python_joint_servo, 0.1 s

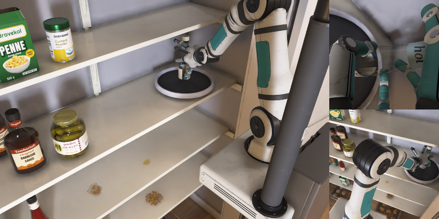R joints 22 16 124 -1 -25 83, 667 -242 483, 84 -33 -42, -31 -94 12, 45, tips 0 -32 146, 89 -29 145, 17 23 146, -18 25 146, -95 -31 143. Torso joints 970. Camera -237 720 1081, 61 -55 -57, -67 -74 0
arm.servo_j([0.383, 0.277, 2.162, -0.015, -0.433, 1.453])
arm.gripper.move(0.045)
arm.move_thumb(0.000, -0.032, 0.146)
arm.move_index(0.089, -0.029, 0.145)
arm.move_middle(0.017, 0.023, 0.146)
arm.move_ring(-0.018, 0.025, 0.146)
arm.move_little(-0.095, -0.031, 0.143)
torso.move(0.970)

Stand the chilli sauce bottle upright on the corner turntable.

arm.servo_j([0.380, 0.294, 2.165, -0.009, -0.454, 1.449])
arm.gripper.move(0.030)
arm.move_thumb(0.000, 0.000, 0.126)
arm.move_middle(0.011, -0.001, 0.134)
arm.move_ring(-0.009, -0.002, 0.132)
arm.move_little(-0.100, -0.032, 0.140)
